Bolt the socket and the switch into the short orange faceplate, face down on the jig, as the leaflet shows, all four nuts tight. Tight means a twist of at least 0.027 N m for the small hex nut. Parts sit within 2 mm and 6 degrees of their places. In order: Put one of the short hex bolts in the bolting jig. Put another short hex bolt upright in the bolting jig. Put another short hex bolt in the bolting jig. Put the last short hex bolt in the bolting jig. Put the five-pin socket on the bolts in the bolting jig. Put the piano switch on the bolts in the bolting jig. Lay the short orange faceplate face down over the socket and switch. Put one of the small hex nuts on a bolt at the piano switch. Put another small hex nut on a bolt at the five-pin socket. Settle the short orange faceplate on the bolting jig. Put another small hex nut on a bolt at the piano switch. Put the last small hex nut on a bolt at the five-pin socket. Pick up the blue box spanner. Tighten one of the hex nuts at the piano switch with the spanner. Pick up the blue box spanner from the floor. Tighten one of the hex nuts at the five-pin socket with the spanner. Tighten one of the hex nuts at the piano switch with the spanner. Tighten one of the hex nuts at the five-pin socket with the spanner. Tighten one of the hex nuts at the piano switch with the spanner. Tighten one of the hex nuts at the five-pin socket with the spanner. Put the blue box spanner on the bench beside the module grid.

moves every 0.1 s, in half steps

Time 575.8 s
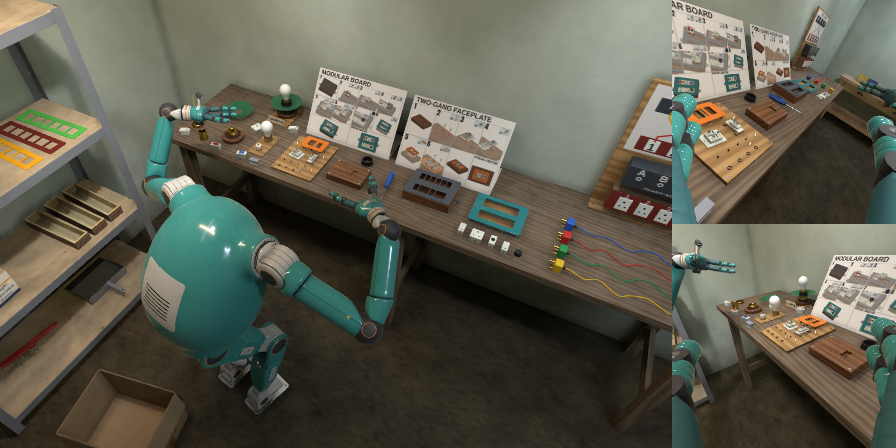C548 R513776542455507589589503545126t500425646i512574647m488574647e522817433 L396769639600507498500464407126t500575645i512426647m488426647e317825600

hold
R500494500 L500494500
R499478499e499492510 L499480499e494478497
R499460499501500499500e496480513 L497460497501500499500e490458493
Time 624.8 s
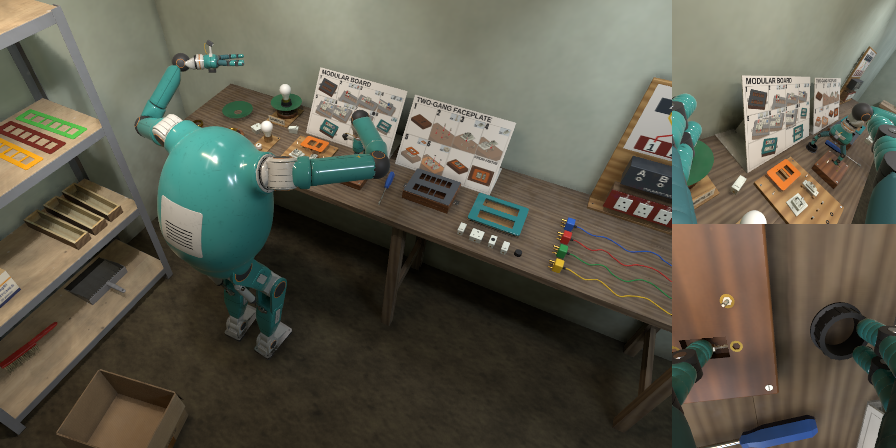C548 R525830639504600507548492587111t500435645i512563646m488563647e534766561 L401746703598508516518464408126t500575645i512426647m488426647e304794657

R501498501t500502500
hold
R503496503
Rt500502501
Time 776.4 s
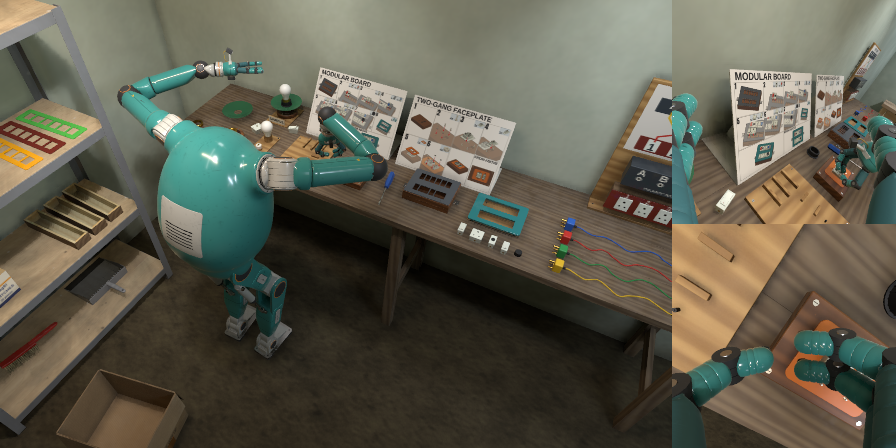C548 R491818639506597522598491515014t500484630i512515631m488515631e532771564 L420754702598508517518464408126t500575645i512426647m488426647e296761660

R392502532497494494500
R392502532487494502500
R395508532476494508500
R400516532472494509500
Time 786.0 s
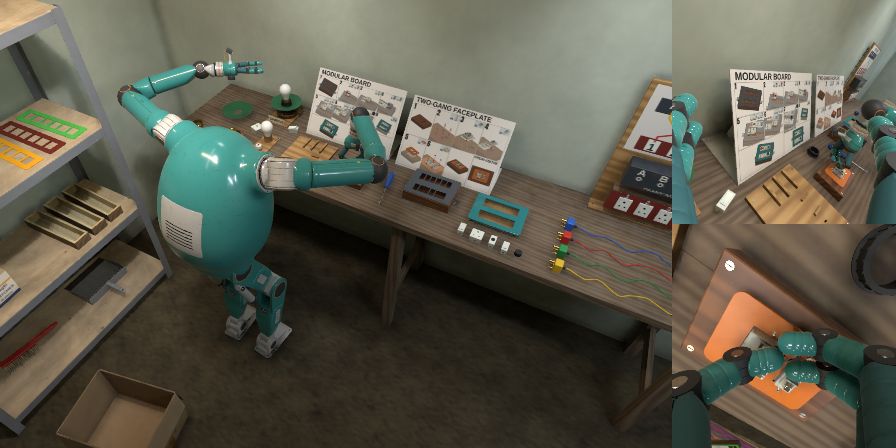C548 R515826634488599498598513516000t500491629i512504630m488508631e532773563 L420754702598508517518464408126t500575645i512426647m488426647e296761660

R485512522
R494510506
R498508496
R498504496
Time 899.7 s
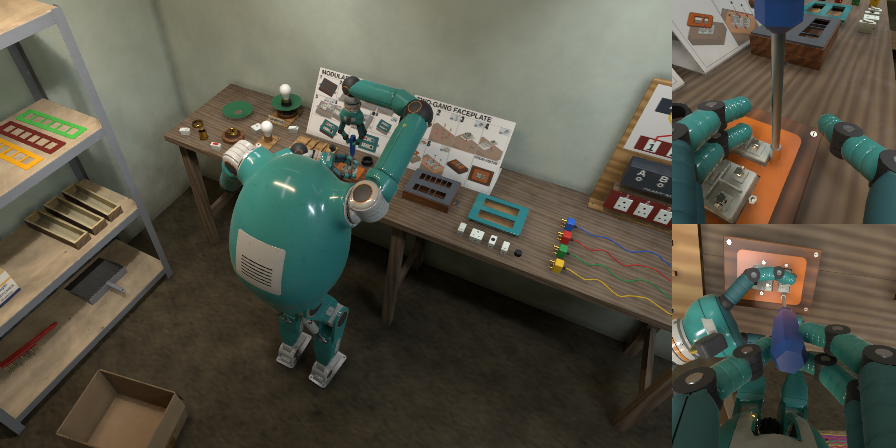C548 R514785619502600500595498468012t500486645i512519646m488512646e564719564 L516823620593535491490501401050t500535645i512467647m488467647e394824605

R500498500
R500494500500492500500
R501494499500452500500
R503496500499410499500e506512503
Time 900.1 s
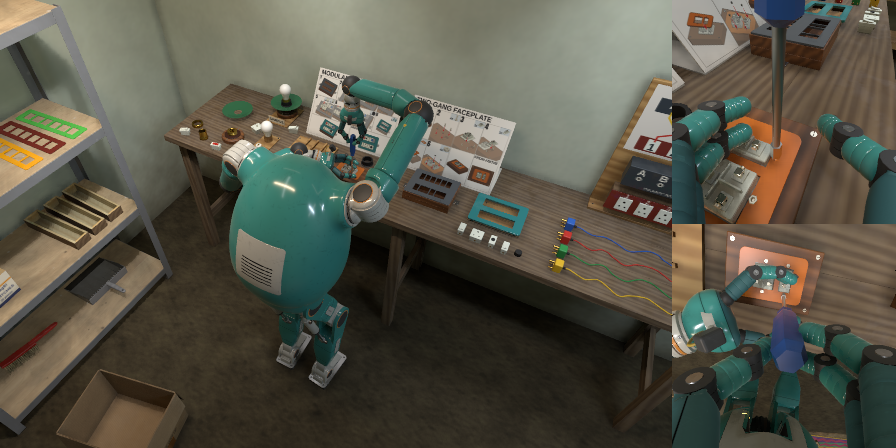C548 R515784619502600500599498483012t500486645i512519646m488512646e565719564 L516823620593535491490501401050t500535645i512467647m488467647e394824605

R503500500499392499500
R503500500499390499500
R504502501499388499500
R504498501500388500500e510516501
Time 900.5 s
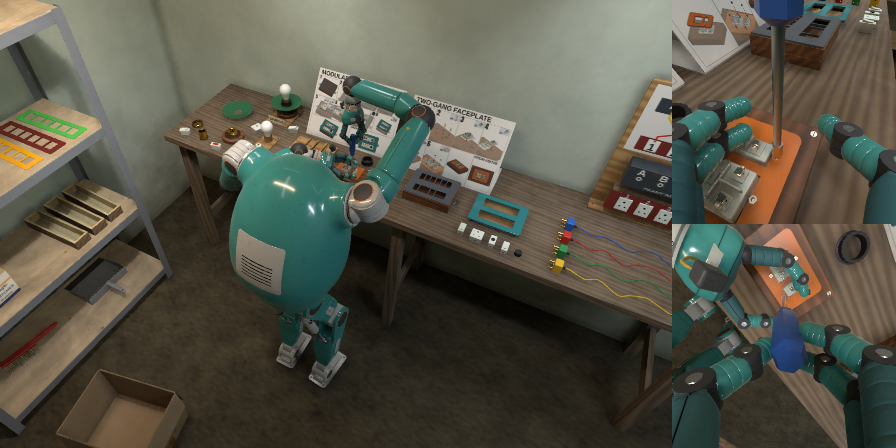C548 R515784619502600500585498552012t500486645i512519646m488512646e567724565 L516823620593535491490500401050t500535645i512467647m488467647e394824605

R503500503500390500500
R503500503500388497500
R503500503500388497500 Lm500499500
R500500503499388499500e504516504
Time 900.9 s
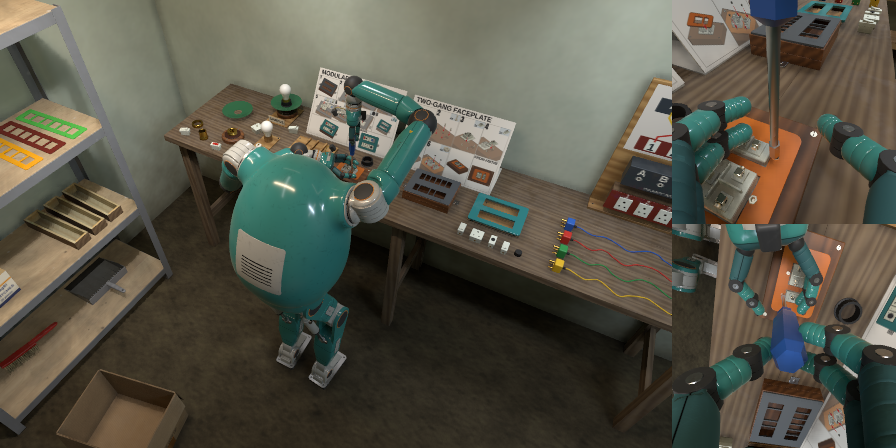C548 R516784620501600502518498598012t500486645i512519646m488512646e569728566 L516823620593535491490501401050t500535645i512467647m488467647e394824605

R500500503499388499500
R499498504499388499500
R499500504499388499500e500516506
R499502504499390499500
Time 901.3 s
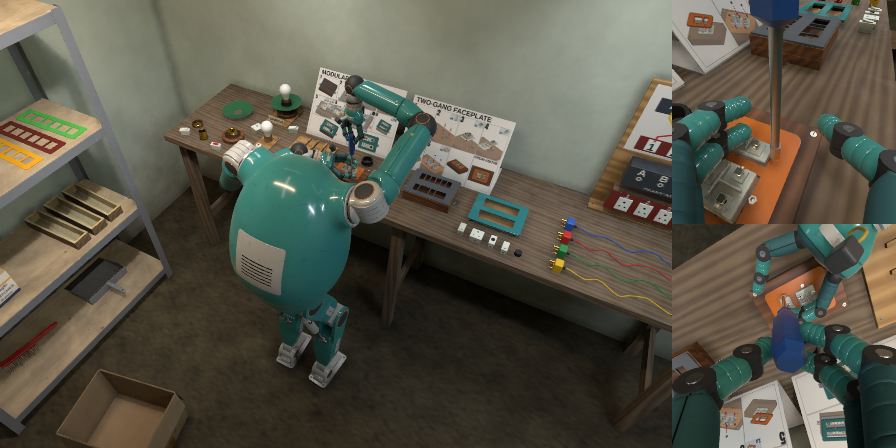C548 R516784620500600501431499572012t500486645i512519646m488512646e569732567 L516823620593535491490501401050t500535645i512467647m488467647e394824605

R497500503499390499500
R497500503499388499500e499514504
R497500503501388499500
R496500502501388499500
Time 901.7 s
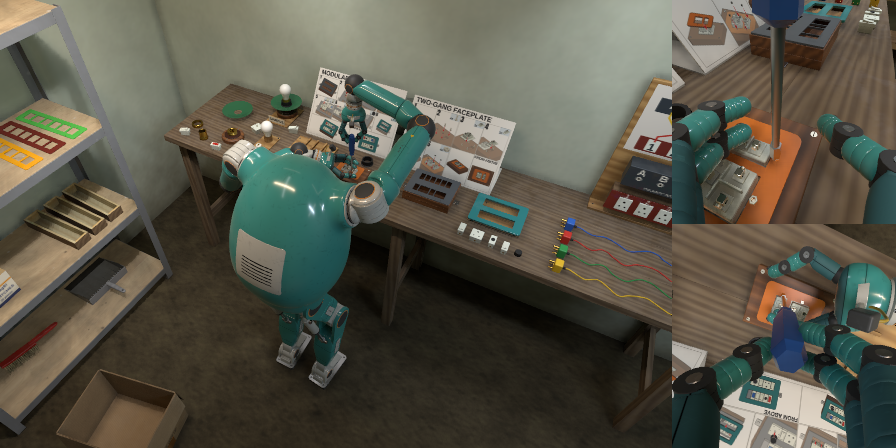C548 R515784621499600501400499497012t500486645i512519646m488512646e569735568 L516823620593535491490501401050t500535645i512467647m488467647e394824605

R496502499499388499500t500511496m500493497
R497498500499388499500e494508506
R497500500499388499500
R497500497500388497500
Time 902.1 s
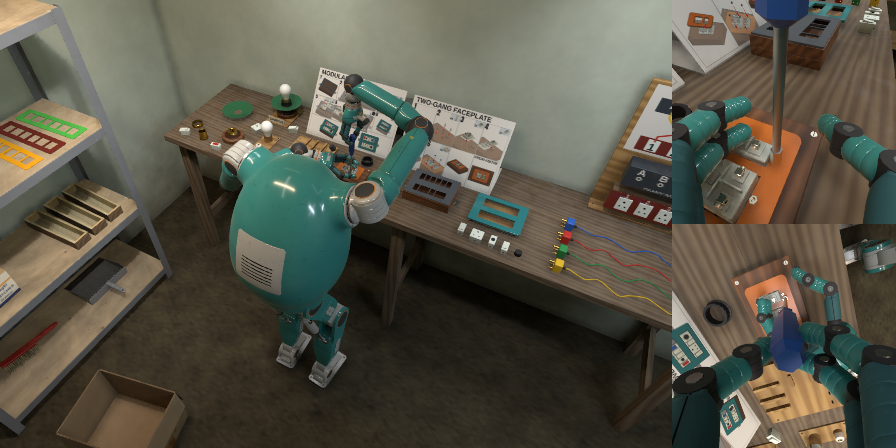C548 R515784621499600499435499424012t500486646i512519646m488512646e568738570 L516823620593535491490501401050t500535645i512467647m488467647e394824605

R497502497500388497500e499508504 Lm500501500
R497498497499388499500
R498500496499390499500
R500498497500396500500
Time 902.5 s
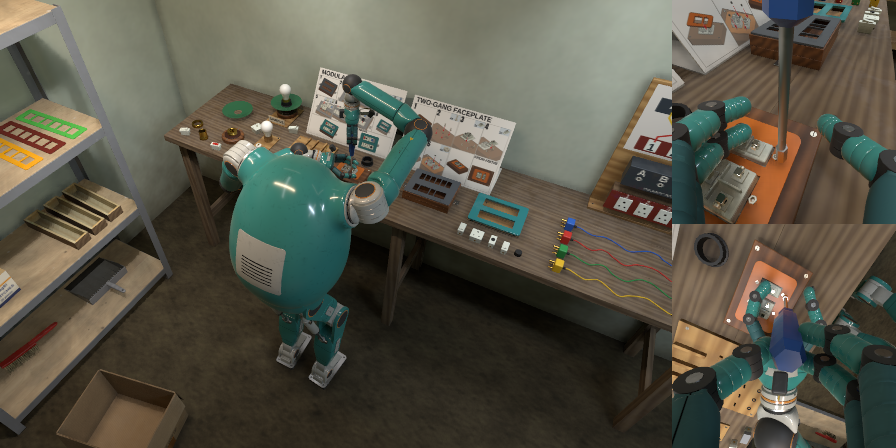C548 R514784620500600499513499401012t500486646i512519646m488512646e567741571 L516823620593535491490501401050t500535645i512467647m488467647e394824605

R500500497500434500500
Re499494499
R500500500
hold
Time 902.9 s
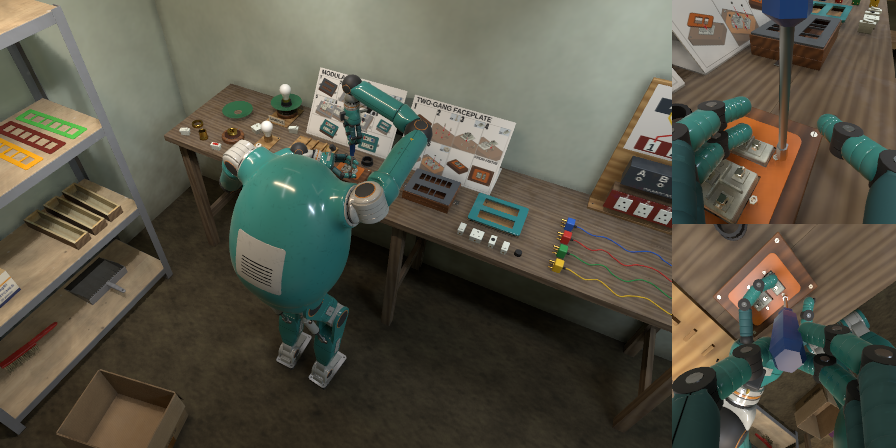C548 R514784620501600499541499409012t500486646i512519646m488512646e567741571 L516823620593535491490501401050t500535645i512467647m488467647e394824605

hold
R500500500500500500500
R500498503
R502498504501500499500 Lm500499500
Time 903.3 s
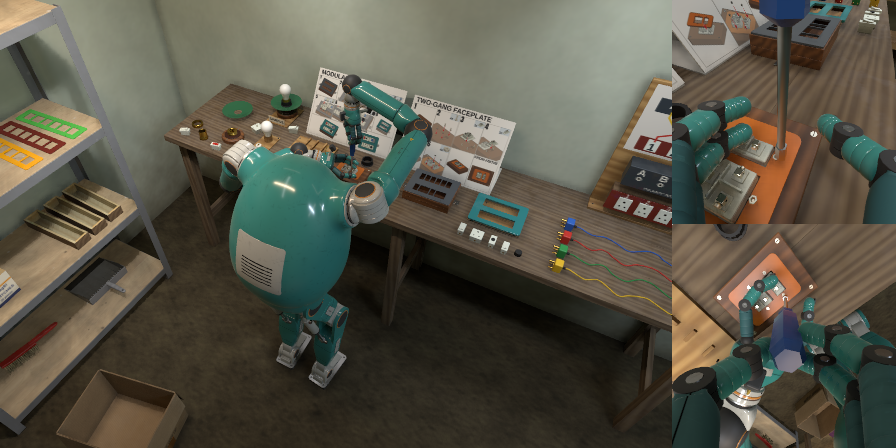C548 R514784620500600499541499409012t500486646i512519646m488512646e567741571 L516823620593535491490501401050t500535645i512467647m488467647e394824605

R502500504
hold
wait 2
R500502500
R500504500
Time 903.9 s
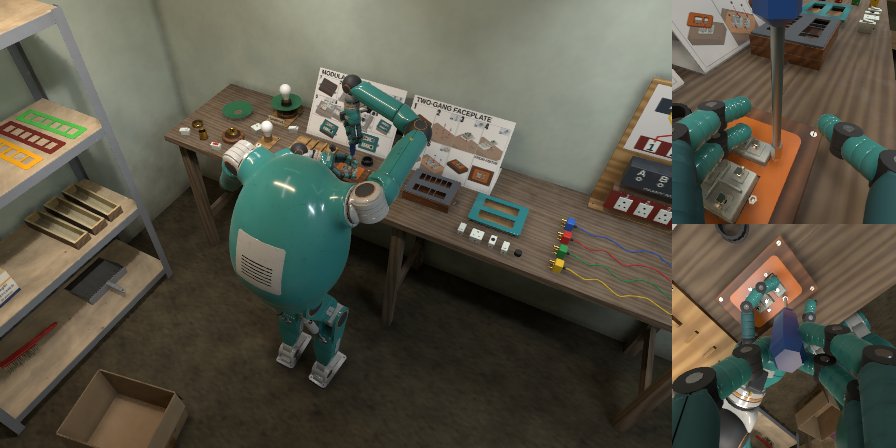C548 R514784621501600500541499409012t500486646i512519646m488512646e567741571 L516823620593535491490501401050t500535645i512467647m488467647e394824605

R500506500 Lm500501500
R500506500503506500500
R501504501503546500500
R503502503501588501500
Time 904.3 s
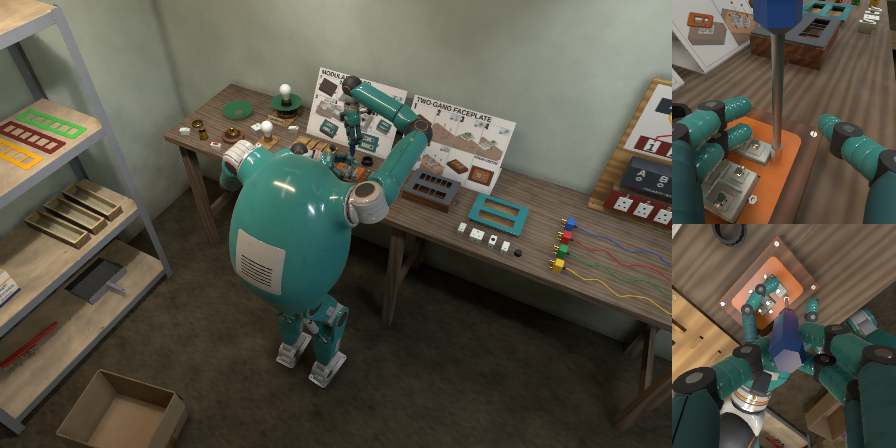C548 R514785621501600501528500404012t500486646i512518646m488511646e568741570 L516823620593535491490501401050t500535645i512467647m488467647e394824605

R503502503500608503500t500512495m500495498e500490500
R503502503499612501500
R504502501499612501500
R503502500501612501500
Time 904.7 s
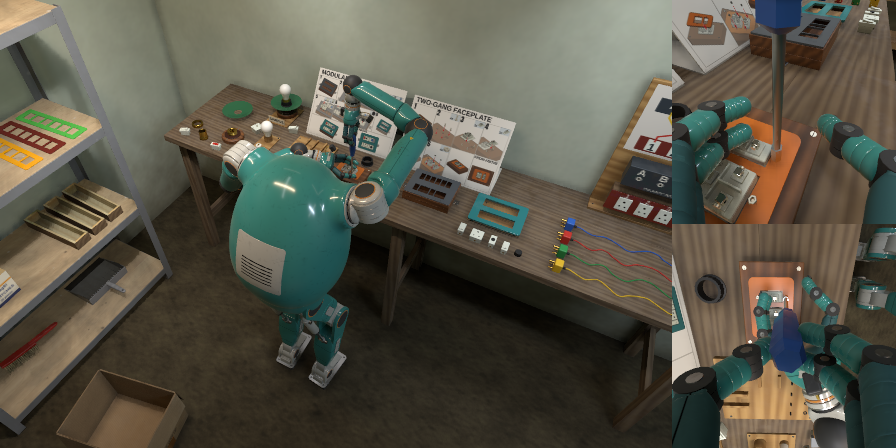C548 R515785621501600499449500414012t500486646i512518646m488512646e568739570 L516823620593535491490501401050t500535645i512467647m488467647e394824605

R503502500501612501500e504486493
R503502500501612501500 Lm500500501
R504502498501612501500
R503502497500612503500e504488493
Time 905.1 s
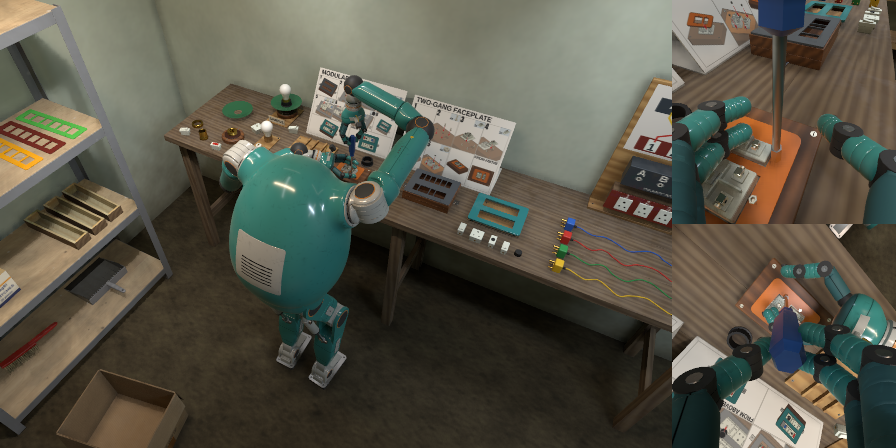C548 R515785621500600500404500471012t500486646i512518646m488512646e568737569 L516823620593535491490501401050t500535645i512467647m488467647e394824605

R503502497500612503500 Lm500500499
R503502497500612500500 Lm500500499
R500502497499610501500e501486496
R498502496500610503500
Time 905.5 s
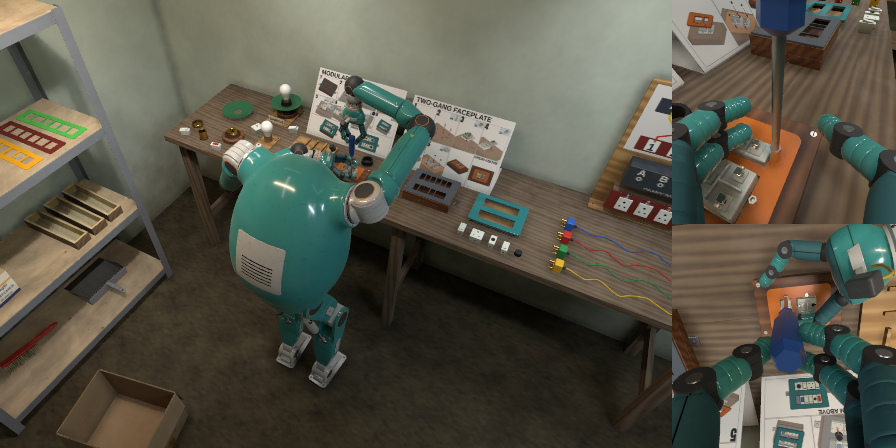C548 R516785620500600500414500552012t500486646i512518646m488512646e569734568 L516823620593535491490500401050t500535645i512467647m488467646e394824605

R500502497501612501500
R500502497501612501500e500482494
R497502497501612501500
R497502497501612501500
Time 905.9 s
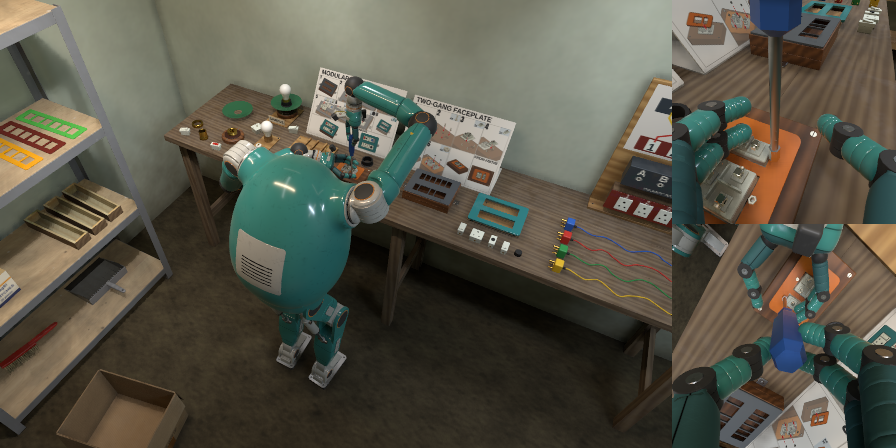C548 R516785620500600501492499600012t500486646i512518646m488512646e569730567 L516823620593535491490501401050t500535645i512467647m488467646e394824605

R497502497500612503500e496482496
R497502500500612503500
R497502500500610500500 Lm500500501
R497502500500610500500e491476495
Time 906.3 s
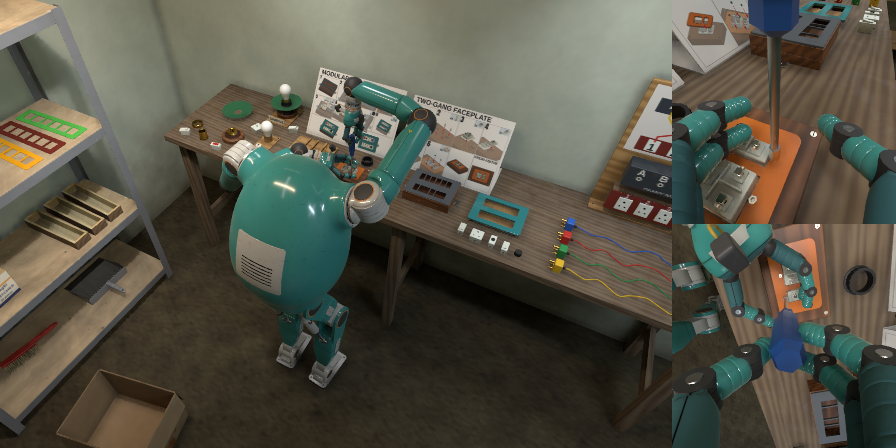C548 R515785619500600501568499573012t500486646i512518646m488512646e568727566 L516823620593535491490501401050t500535645i512467647m488467646e394824605

R496502502501612501500
R497502503501612501500
R500502503500612503500e490478496
R499502501500604503500
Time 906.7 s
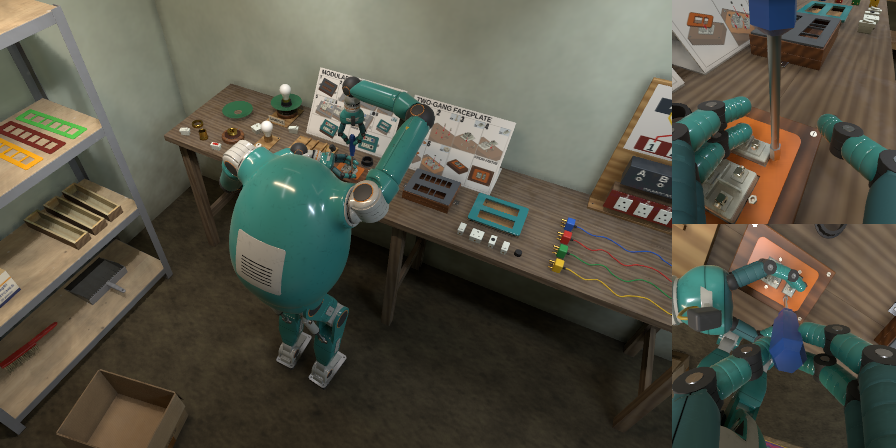C548 R514785620501600501600499498012t500486646i512518646m488512646e565721565 L516823620593535491490501401050t500535645i512467647m488467647e394824605

R499502501500566500500
hold
Lm500500499
R501502501500500500500
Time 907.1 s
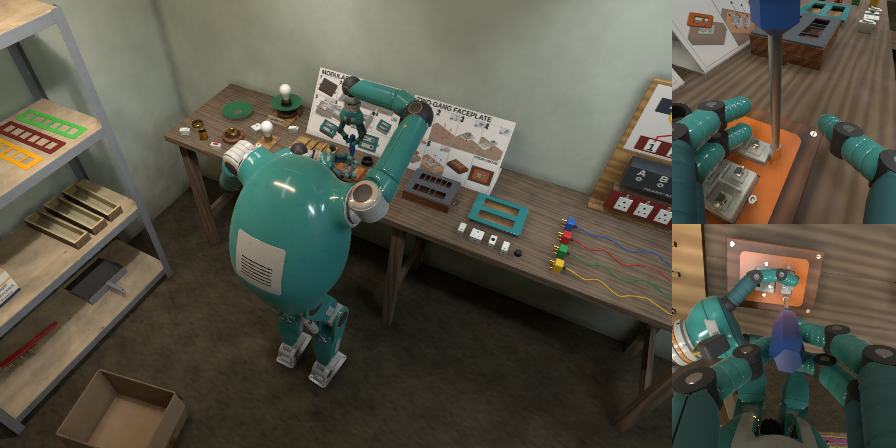C548 R514785620501600501595499469012t500486646i512518646m488512646e564720565 L516823620593535491490501401050t500535645i512467647m488467647e394824605

hold
hold
R500498500
R500494500500490500500
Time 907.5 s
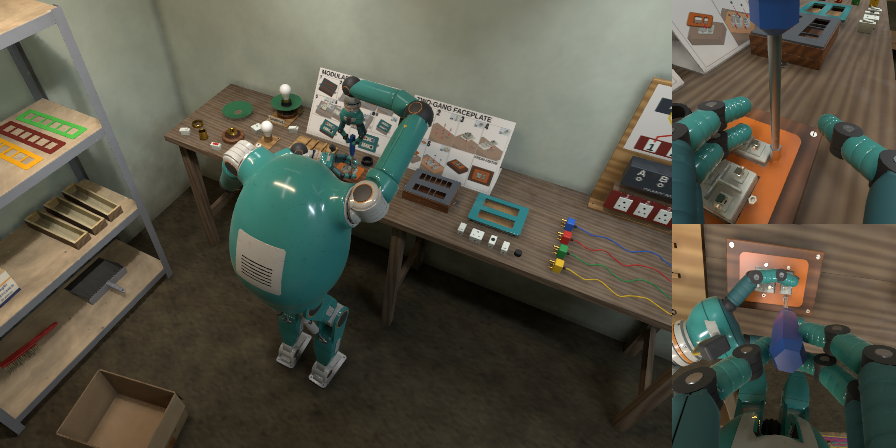C548 R514785620501600501595499468012t500486646i512518646m488512646e564720565 L516823620593535491490501401050t500535645i512467647m488467646e394824605

R501494499500452500500
R501498499500412500500 Lm500499501
R501500499499392499500e507518504
R501498499500388497500
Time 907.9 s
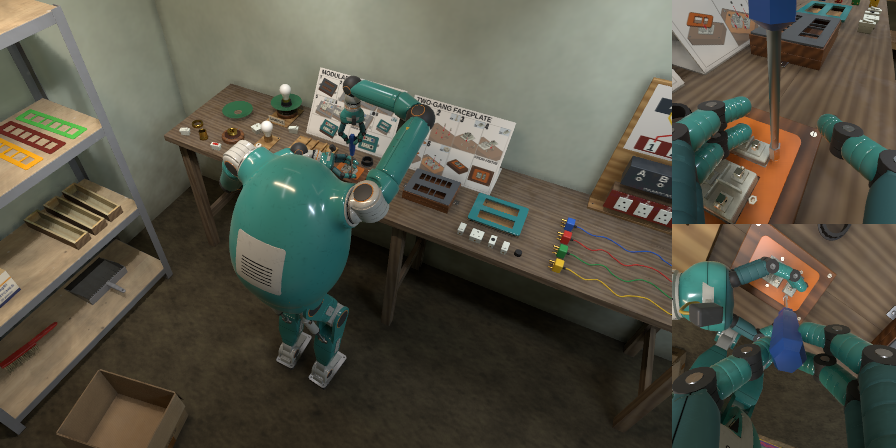C548 R515785620501600501597499523012t500486646i512518646m488512646e566723565 L516823620593535491490501401050t500535645i512467647m488467647e394824605

R501498499501388499500
R504504498499390499500
R506500500499390499500e507518504
R504500501499388499500
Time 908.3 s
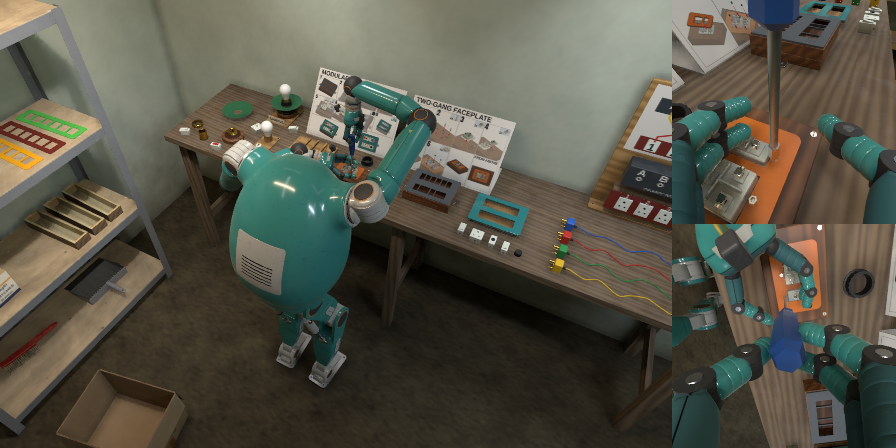C548 R515784619500600501548499588012t500486646i512518646m488512646e568727566 L516823620593535491490501401051t500535645i512467647m488466647e394824605

R501498501499388499500
R501498501499388499500e502516504 Lm500501500
R503500503499388499500
R502500504500388500500
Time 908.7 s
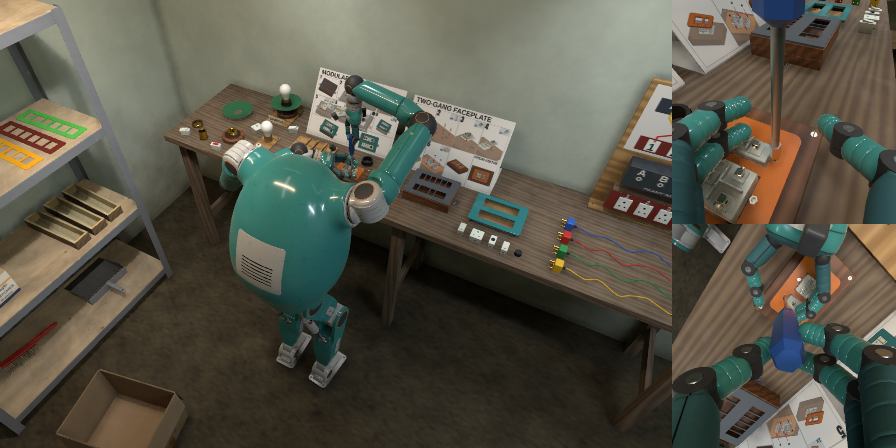C548 R516784620500600500467500594012t500486646i512519646m488512646e569731567 L516823620593535491490501401050t500535645i512467647m488467647e394824605

R502504504499388499500e500516506
R500500503500388497500 Lm500501499
R499498504500390497500
R499500504499388499500e497512506
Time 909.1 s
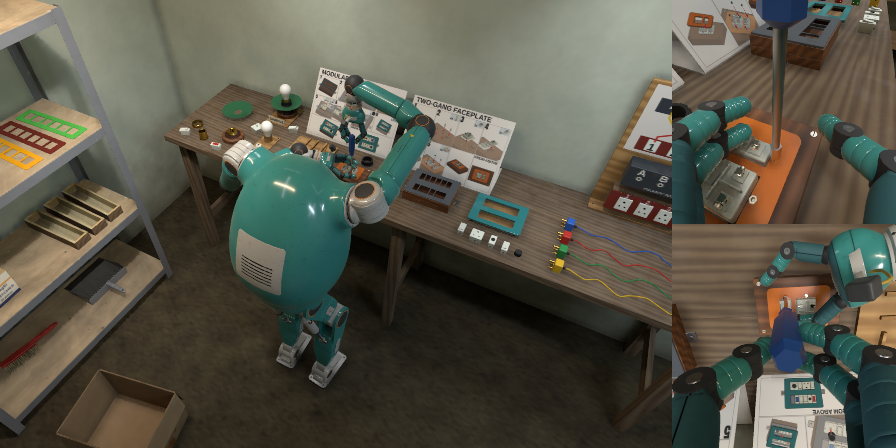C548 R516784620500600500408500538012t500486646i512519646m488512646e569735568 L516823620593535491490501401050t500535645i512467647m488467646e394824605

R497502503499388499500
R497500500499388499500
R499498501500388500500e499512504
R497500503500390500500
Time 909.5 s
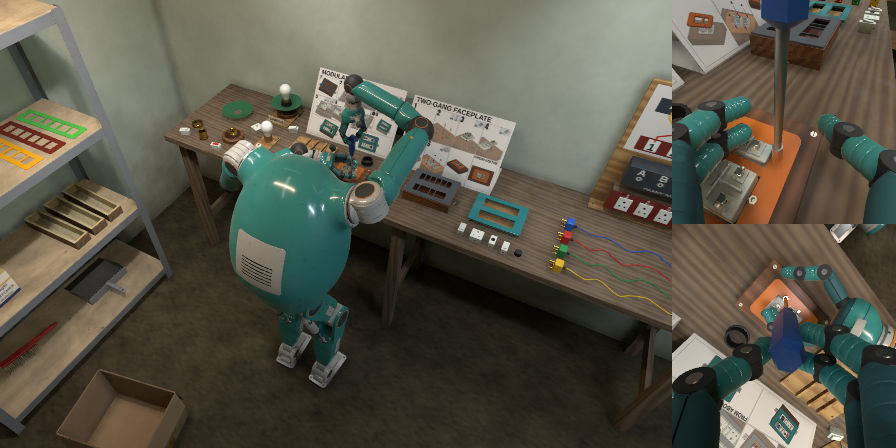C548 R515784621500600500410500456012t500486646i512519646m488512646e568738570 L516823620593535491490501401050t500535645i512467647m488467646e394824605

R496500502500390497500
R497500500500388497500e497506503 Lm500500501
R496500499499388499500
R497500497499388499500
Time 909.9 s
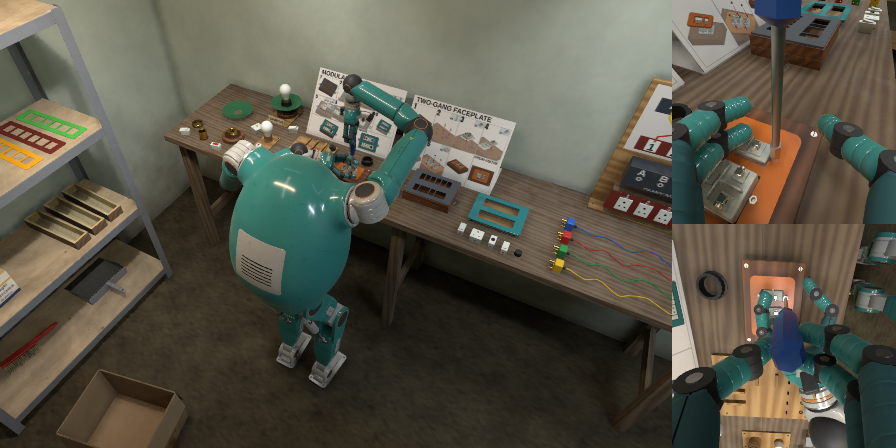C548 R515784621501600500472500404012t500486646i512519646m488512646e567740570 L516823620593535491490501401050t500535645i512467647m488467647e394824605

R497500497499388499500
R499500499500396500500e500504500
R500500500500434500500
hold
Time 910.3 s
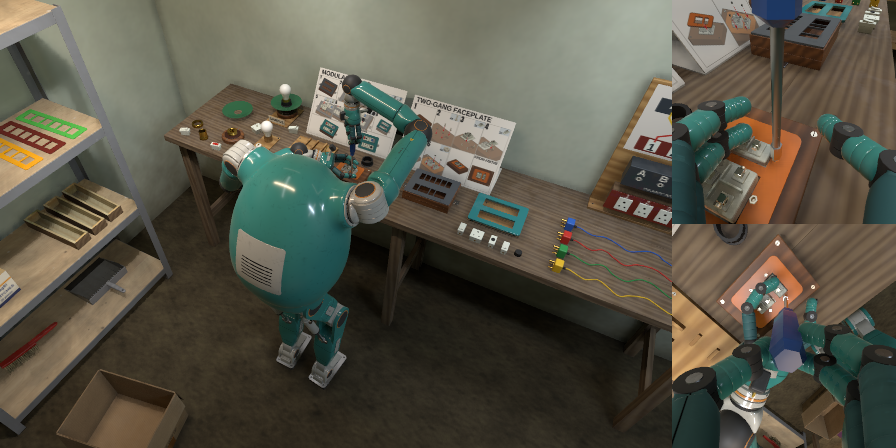C548 R514784621501600500540500408012t500486646i512519646m488512646e567741571 L516823620593535491490501401050t500535645i512467647m488467647e394824605

hold
R500500500
hold
R500502500
R500504500
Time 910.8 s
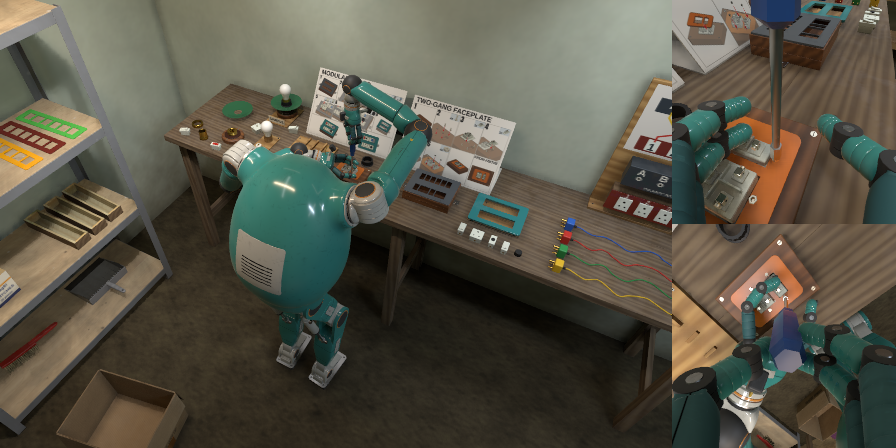C548 R514785621501600500541500409012t500486646i512519646m488512646e567741571 L516823620593535491490501401050t500535645i512467647m488467647e394824605

R500506500500498500500 Lm500500499
R500506500500506500500
R501504501500548500500
R501502501500592500500
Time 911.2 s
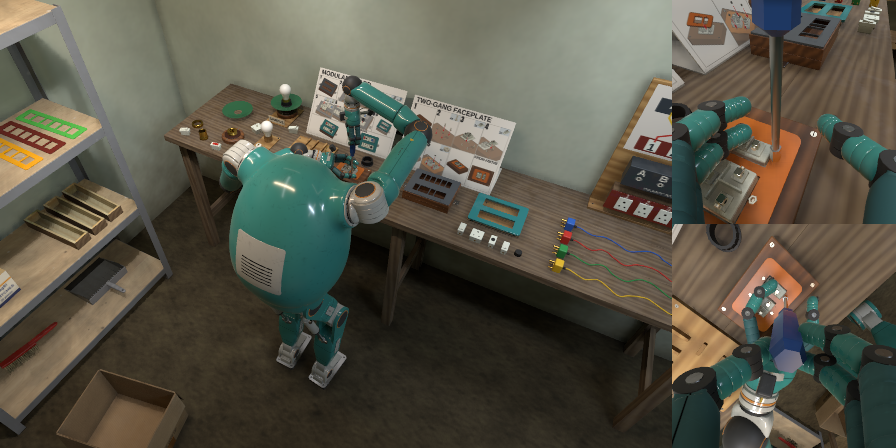C548 R514785621501600500518500402012t500486646i512518646m488512646e567742571 L516823620593535491490501401050t500535645i512467647m488467646e394824605

R503502500501612501500e503490497
R504502501501616501500
R504502501501618501500
R503502500500618503500e504488496 Lm500500501
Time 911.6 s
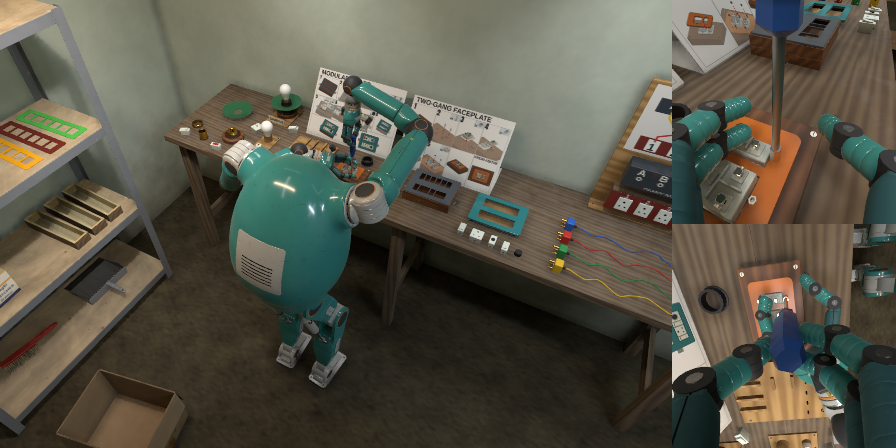C548 R515785621501600500437501423012t500486646i512518646m488512646e568740570 L516823620593535491490501401050t500535645i512467647m488467646e394824605

R504502498500616503500
R504502498500616503500
R503502497501616501500
R503502497500616500500e501482493
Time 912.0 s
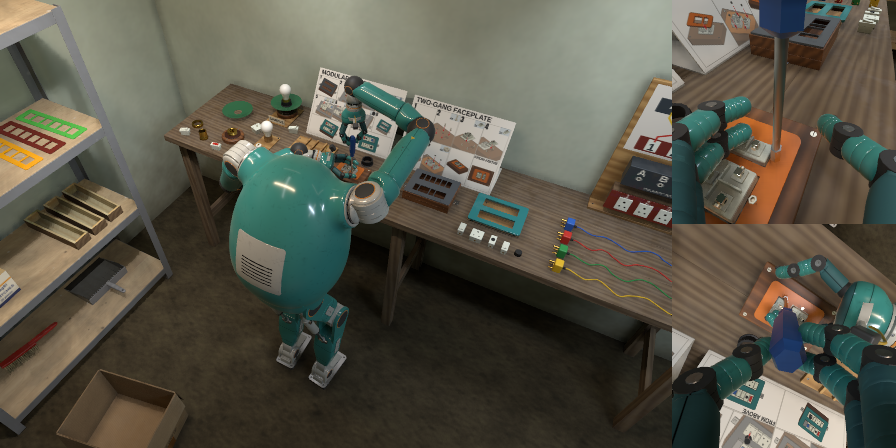C548 R516785620500600500400500499012t500486646i512518646m488512646e569738569 L516823620593535491490501401050t500535645i512467647m488467647e394824605

R501502496500616503500
R500502497500618503500
R500502497500618503500
R500502497501616501500e500480494
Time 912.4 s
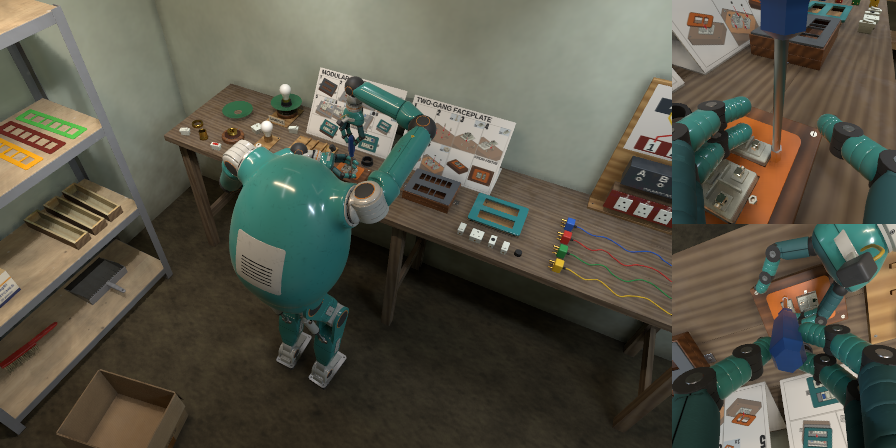C548 R516785620500600500435499576012t500486646i512518646m488512646e569735568 L516823620593535491490501401050t500535645i512467647m488467647e394824605

R498502496501616501500
R497502497500608503500
R499502499499568501500
hold
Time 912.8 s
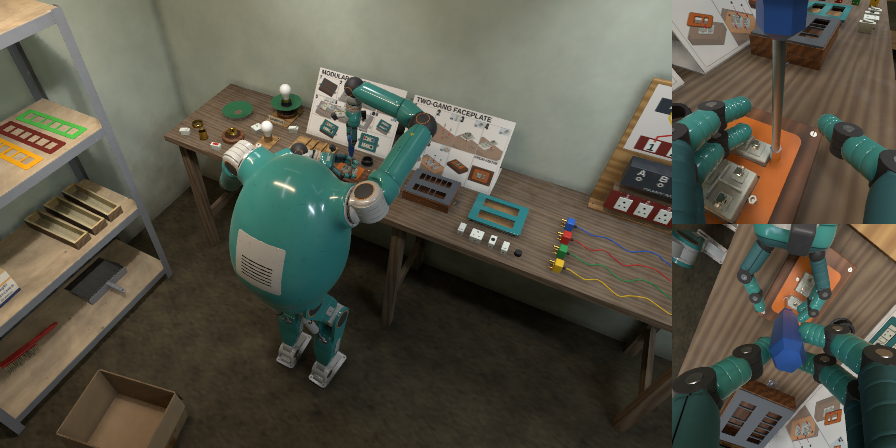C548 R515785619500600501493499600012t500486646i512518646m488512646e569732567 L516823620593535491490501401050t500535645i512467647m488467647e394824605

R500502500500504500500
Lm500500499
hold
R500502503500504500500
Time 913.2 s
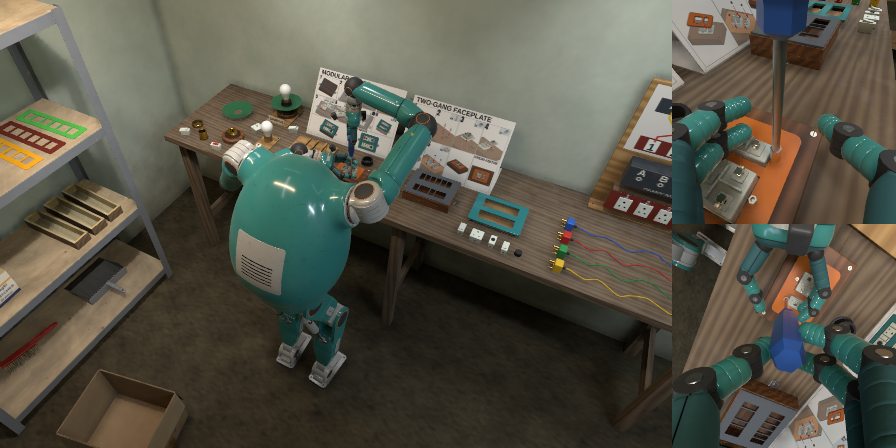C548 R515785619500600501493499600012t500486646i512518646m488512646e569732567 L516823620593535491490501401050t500535645i512467647m488467646e394824605

R499502501500536500500
R497502500500570500500e493482499
R497502500500584500500
R497502500501588501500 Lm500500501
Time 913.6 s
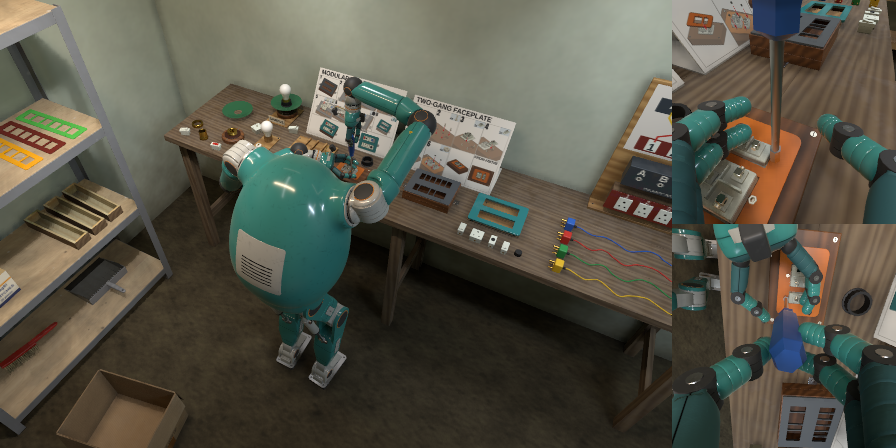C548 R515785619500600501543499590012t500486646i512518646m488512646e568729566 L516823620593535491490501401050t500535645i512467647m488467646e394824605

R497502500501588501500
R499502501500582500500
R499502501500552500500
hold
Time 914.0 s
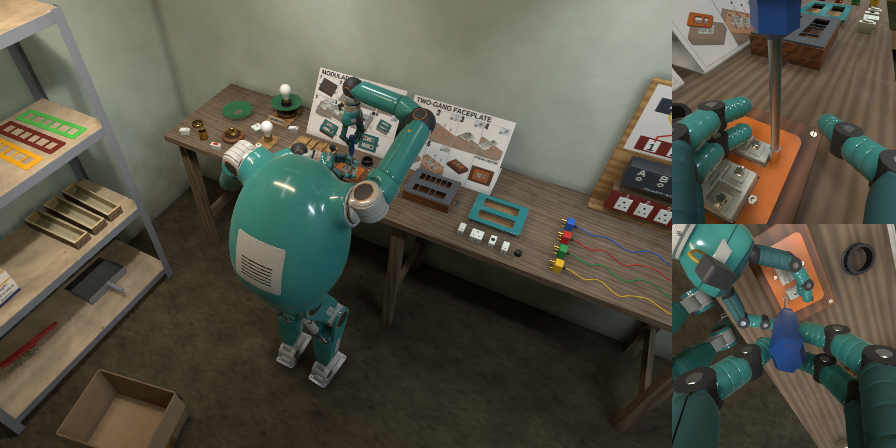C548 R514785619501600501579499561012t500486646i512518646m488512646e567727566 L516823620593535491490501401050t500535645i512467647m488467647e394824605

hold
hold
R500502500500534500500e496490499
R499502501501570501500
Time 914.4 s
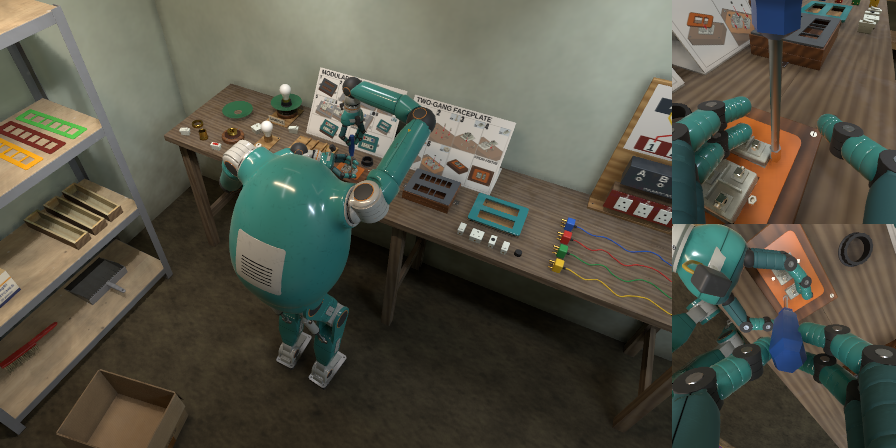C548 R514785619501600501590499545012t500486646i512518646m488512646e567726566 L516823620593535491490501401050t500535645i512467647m488467647e394824605

R497502503501584501500
R499502501499584501500e491482497
R500502503499584501500
R500502503501580501500
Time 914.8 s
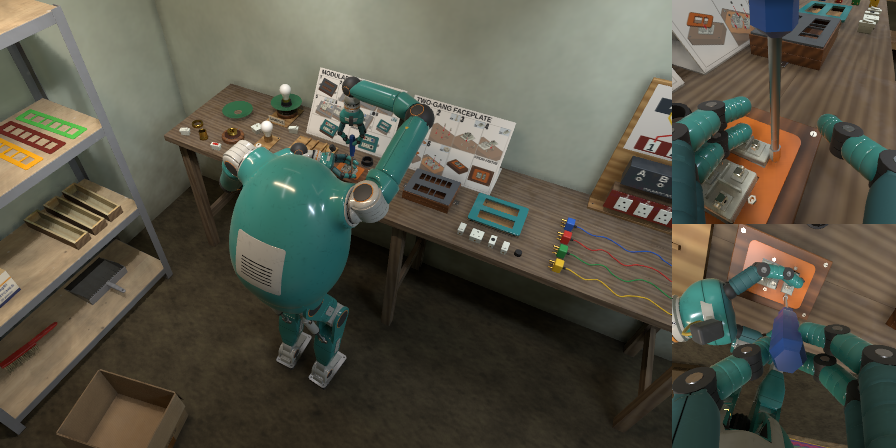C548 R514785620501600501599499483012t500486646i512518646m488512646e566722565 L516823620593535491490501401050t500535645i512467647m488467647e394824605

R500502503501550501500
hold
R500502500500502500500
hold
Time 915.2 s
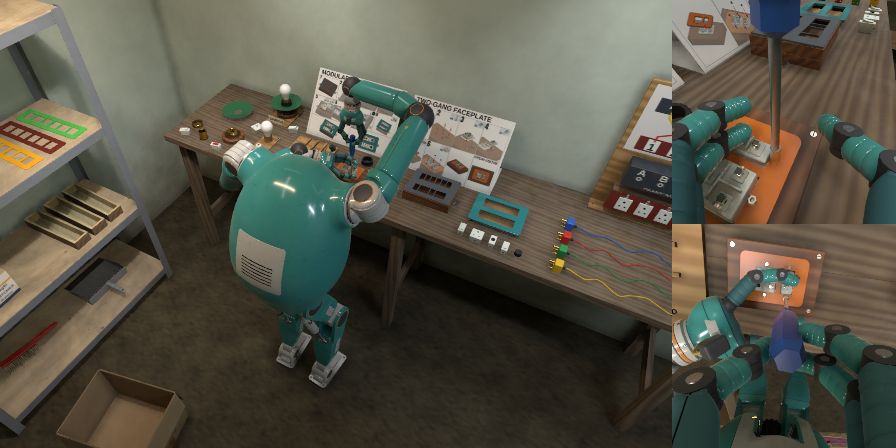C548 R514785620501600501595500468012t500486646i512518646m488512646e565721565 L516823620593535491490501401050t500535645i512467647m488467647e394824605

Lm500500499
Rt500513494i500488496m500496499
R499498501
R500494500499492499500
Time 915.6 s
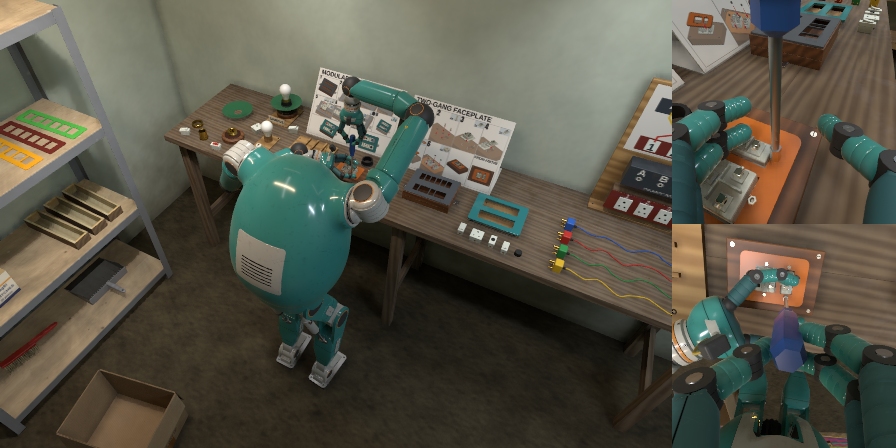C548 R514785620501600501595500468012t500486645i512519646m488512646e565721565 L516823620593535491490501401050t500535645i512467647m488467646e394824605

R500494500499452499500
R501496499500410500500e507512501 Lm500500501
R501500499500392500500
R503500497501390499500
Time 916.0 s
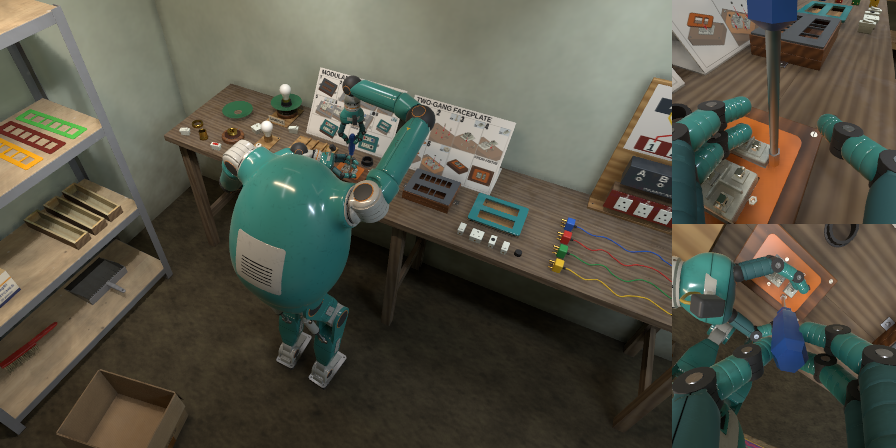C548 R514784619500600501594499533012t500487645i512519646m488512646e566724565 L516823620593535491490501401050t500535645i512467647m488467647e394824605

R503502497499388499500
R504500498499388499500e506514503
R503500500499388499500
R503498500500390497500
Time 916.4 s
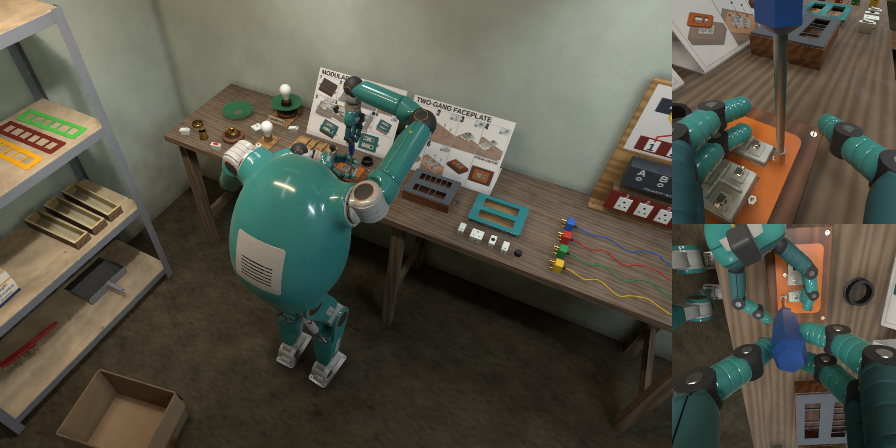C548 R515784619500600501538499592012t500487645i512519646m488512646e568728566 L516823620593535491490501401050t500535645i512467647m488467647e394824605

R503500500499390499500
R503500503499388499500e504520504
R503502503499388499500
R503500503500388500500e503512503
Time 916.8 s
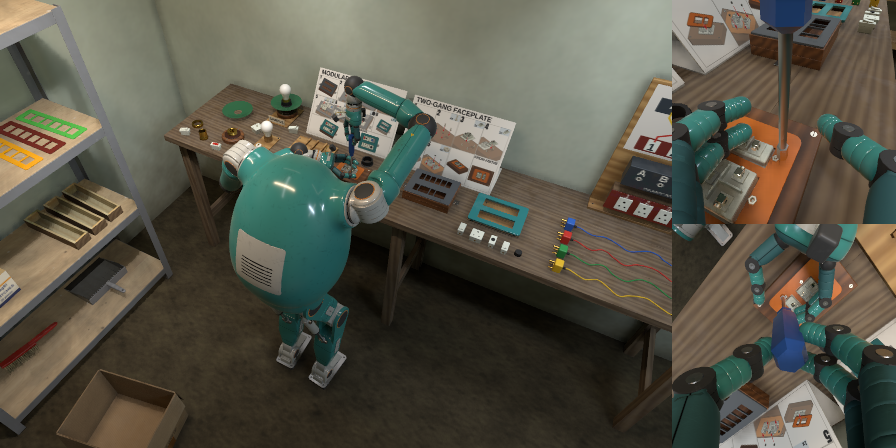C548 R516785619500600500457500590012t500487645i512519646m488512646e569733567 L516823620593535491490501401050t500535645i512467647m488467647e394824605

R503500503500388500500
R502498504500388497500
R499500504500388497500
R499500504499388499500e496508504
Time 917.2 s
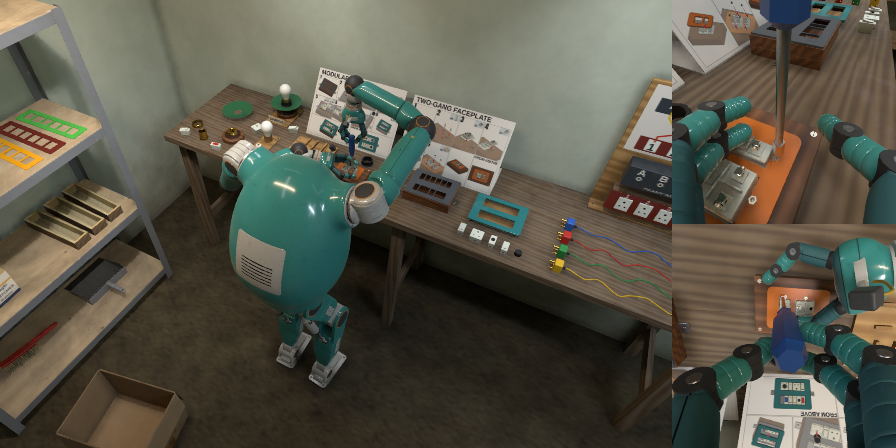C548 R516785620500600500404500528012t500487645i512519646m488512646e569736568 L516823620593535491490501401050t500535645i512467647m488467647e394824605

R499502501499388499500
R499500501499388499500
R497502503499388499500i500487496m500494498
R497498503500390497500
